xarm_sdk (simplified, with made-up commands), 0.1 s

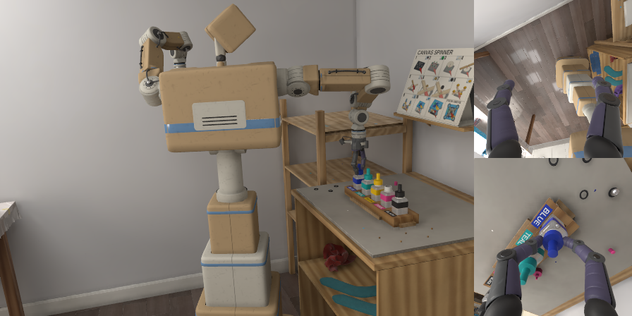R 222 -527 126, 0 0 -100, 85 -52 0, 28, tips 0 -22 146, 0 22 146. L 455 279 450, 0 0 -100, 0 -100 0, 126, tips 0 75 146, 0 -74 147. Base. Camera -1634 -292 679, 96 15 -24, 14 -99 -8
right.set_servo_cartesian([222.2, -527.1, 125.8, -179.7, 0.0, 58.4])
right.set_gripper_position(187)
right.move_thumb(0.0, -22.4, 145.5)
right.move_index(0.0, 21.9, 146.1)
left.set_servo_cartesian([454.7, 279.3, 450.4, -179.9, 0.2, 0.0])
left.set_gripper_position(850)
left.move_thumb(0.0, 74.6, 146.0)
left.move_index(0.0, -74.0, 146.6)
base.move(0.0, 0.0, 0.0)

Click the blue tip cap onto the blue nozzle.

right.set_servo_cartesian([221.9, -527.2, 127.1, -179.7, 0.0, 58.3])
right.set_gripper_position(87)
right.move_thumb(0.0, -18.3, 144.5)
right.move_index(0.0, 15.9, 144.6)
left.set_servo_cartesian([454.6, 279.4, 450.5, -179.9, 0.2, 0.0])
